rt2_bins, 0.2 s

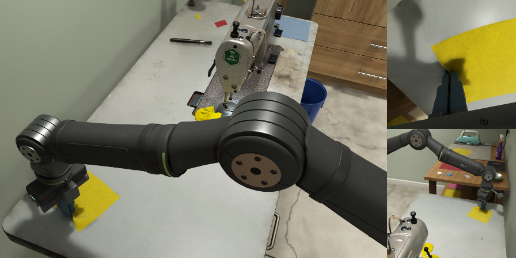R 572 -544 15, 2 1 -100, -90 -44 -2, 2. Camera 529 -49 718, -32 -62 -71, -91 42 5

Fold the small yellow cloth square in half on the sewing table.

0 124 126 140 134 116 127 255
